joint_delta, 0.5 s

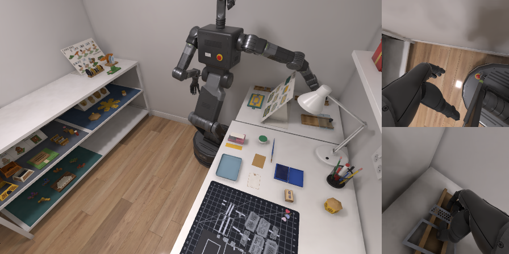R joints 55 59 -106 41 61 -30 97, 411 -704 771, 8 2 -100, 24 -97 0, 20, tips 17 22 106, 17 72 108, 6 43 74, -10 40 66, -22 39 60. L joints -43 6 12 113 6 -72 56, 68 298 688, -29 -45 -85, -34 -78 53, 96, tips 15 12 123, 21 -106 124, 4 -106 125, -13 -107 122, -28 -104 102. Torso joints 393. Base. Camera -1214 -748 1710, 55 50 -67, 63 -77 -6

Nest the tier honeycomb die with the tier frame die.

R498497499497498502502492t500505501i500492500m500500500r500500500l500500500 L500500500501500500500500 B500500500
